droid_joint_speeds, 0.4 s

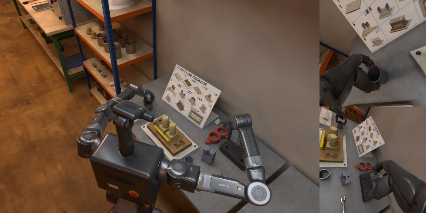R joints 87 90 -59 116 96 -79 10, 374 -390 1165, 0 0 -100, 95 31 -1, 56, tips 15 11 125, 24 82 126, 7 82 126, -10 41 66, -21 39 59. L joints 71 20 -63 40 66 -51 -5, 702 198 909, 0 0 -100, -94 35 0, 48, tips 15 -14 124, 24 -78 125, 6 -76 125, -10 -40 61, -21 -40 54. Torso joints 340. Base. Camera -564 -357 2185, 68 25 -69, 34 -94 0

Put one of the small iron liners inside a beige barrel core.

[0.00, 0.01, 0.00, 0.00, 0.00, 0.00, 0.00, 0.41, 0.000, 0.000, 0.000, 0.000, 0.000, 0.000, 0.000, 0.000, 0.000, 0.000, 0.000, 0.000, 0.000, 0.000, 0.000, 0.10, 0.12, 0.00, 0.33, -0.07, -0.22, 0.23, 0.66, 0.000, 0.000, 0.000, 0.000, 0.000, 0.000, 0.000, 0.000, 0.000, 0.000, -0.001, -0.003, -0.002, 0.000, -0.006, 0.000, 0.000, 0.000, 0.000]
